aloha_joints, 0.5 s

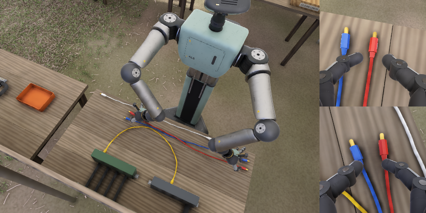R joints 87 7 -138 93 -80 -2 6, 415 -263 893, -9 -62 -78, -99 14 0, 25, tips 0 -23 145, 23 102 129, 0 20 147, -23 102 130. L joints 88 32 -147 99 -78 -16 -3, 365 468 896, -16 68 -71, 98 22 -1, 26, tips 0 22 145, 23 -102 130, 0 -21 147, -23 -99 132. Torso joints 879. Base. Camera 941 143 2148, -46 -20 -86, -49 87 6
[1.531, 0.551, -2.561, 1.734, -1.358, -0.284, -0.055, 0.20, 0.000, 0.022, 0.145, 0.023, -0.102, 0.130, 0.000, -0.021, 0.147, -0.023, -0.099, 0.132, 1.511, 0.115, -2.416, 1.619, -1.395, -0.042, 0.100, 0.20, 0.000, -0.023, 0.145, 0.023, 0.102, 0.129, 0.000, 0.020, 0.147, -0.023, 0.102, 0.130, 0.879, 0.000, 0.000, 0.000]

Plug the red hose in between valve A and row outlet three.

[1.525, 0.548, -2.561, 1.726, -1.354, -0.285, -0.057, 0.21, 0.000, 0.023, 0.145, 0.023, -0.102, 0.130, 0.000, -0.021, 0.147, -0.023, -0.103, 0.129, 1.509, 0.031, -2.475, 1.621, -1.397, 0.044, 0.193, 0.20, 0.000, -0.023, 0.145, 0.023, 0.102, 0.130, 0.000, 0.020, 0.146, -0.023, 0.103, 0.129, 0.882, 0.000, 0.000, 0.000]
